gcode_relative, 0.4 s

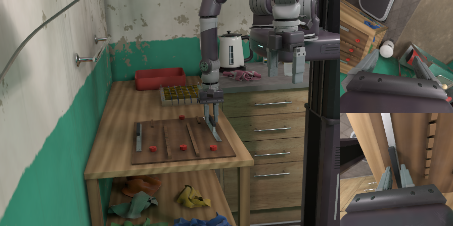R 327 -16 51, 0 0 -100, 100 3 0, 26. L 186 434 317, -1 0 -100, -35 94 0, 94. Base. Camera 560 1507 571, -4 -95 -30, -100 6 -6

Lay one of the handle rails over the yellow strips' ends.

T1 G91 G1 X-0.1 Y0.1 Z0.0 A-0.3 B-0.3 C0.0 S6.9
